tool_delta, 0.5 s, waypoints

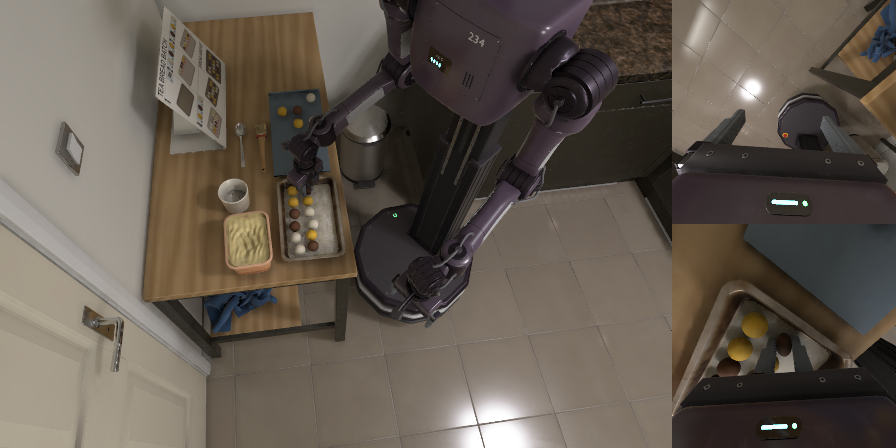R -87 1195 795, 0 100 0, 68 0 73, 22. L 201 1103 373, 1 100 0, -68 0 73, 110. Base. Camera 2014, 1 87 49, 100 -1 0

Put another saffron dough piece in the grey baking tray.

R500500501500500500510 L500500500500500500500
